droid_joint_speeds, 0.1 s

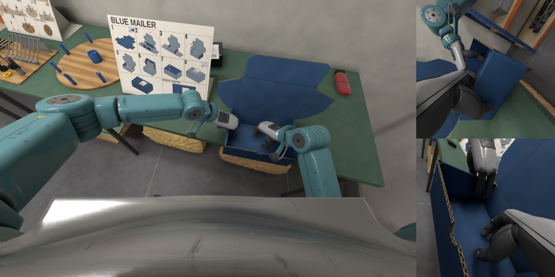R joints -4 14 -4 122 21 -75 -11, 391 -210 817, -1 0 -100, 92 39 0, 29, tips 15 25 124, 21 69 125, 3 69 125. L joints 67 17 -93 88 64 -32 -35, 446 -80 839, 37 -15 -92, 21 98 -7, 3, tips 16 -40 123, 19 -57 124, 5 -58 124. Torso joints 333. Base. Head 0 63. Camera 120 2 1369, 45 0 -89, 0 -100 0

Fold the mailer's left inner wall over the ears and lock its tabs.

[0.00, 0.00, 0.00, 0.00, 0.00, 0.00, 0.00, 0.69, 0.000, 0.000, 0.000, 0.007, 0.010, 0.004, 0.010, 0.002, -0.001, 0.00, 0.00, 0.00, 0.00, 0.00, 0.00, 0.00, 1.00, 0.000, 0.000, 0.000, -0.002, -0.010, 0.000, 0.000, 0.000, 0.000, 0.000, 0.000, 0.000, 0.00, 0.00, 0.00]
